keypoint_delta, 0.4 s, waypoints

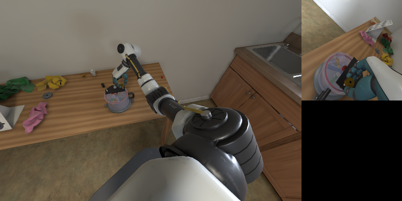R -187 531 533, 0 100 -1, -92 -1 -39, 18, tips 15 30 125, 24 63 126, 6 63 125, -10 43 56, -22 42 51. Base. Head -43 53. Camera 690, 0 80 60, 100 0 0

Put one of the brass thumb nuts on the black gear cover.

R500510500486500494513500506t501512497i499493498m500496498r500500500l501500500 B500500500 E501500
